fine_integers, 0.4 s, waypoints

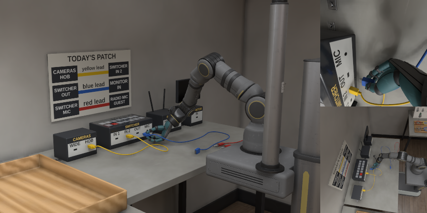R 603 45 47, 62 78 -8, -8 -4 -100, 6, tips 12 28 105, 21 46 106, 5 49 105. Base. Camera -601 1242 522, 67 -71 -20, -73 -69 0
60347,4479,4740,-15723,5822,-4773,648,1197,2830,10463,2127,4615,10611,454,4860,10513,0,0,0

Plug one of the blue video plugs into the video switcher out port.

63037,4544,4340,-15534,6211,-4758,0,1523,4923,9663,1729,3473,10108,429,3971,10101,24,7,-3
